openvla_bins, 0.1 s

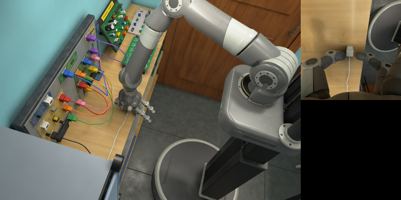R -111 57 1330, -8 57 82, 95 30 -12, 24, tips 0 -25 158, 30 124 157, 0 23 160, -30 125 157. Base. Camera 1946, 11 -55 -83

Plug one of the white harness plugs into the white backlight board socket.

128 128 129 128 128 128 41 128 128 128 128 128 128 128 128 128 128 128 128 128 128 128
